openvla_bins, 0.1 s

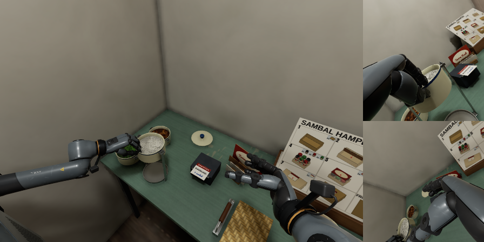R 151 115 445, -73 -26 63, 67 -11 74, 96, tips 17 -13 122, 29 106 123, 6 107 125, -18 107 121. L -195 132 779, 52 47 72, -69 73 3, 0, tips 17 -37 123, 24 -53 125, 6 -52 124, -13 -56 121. Base. Camera 1627, -3 -76 -65

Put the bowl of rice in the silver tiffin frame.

128 128 128 128 128 128 255 128 128 128 128 128 128 128 128 128 128 128 128 128 130 130 128 128 128 0 128 128 128 128 128 128 128 128 128 128 128 128 128 128 128
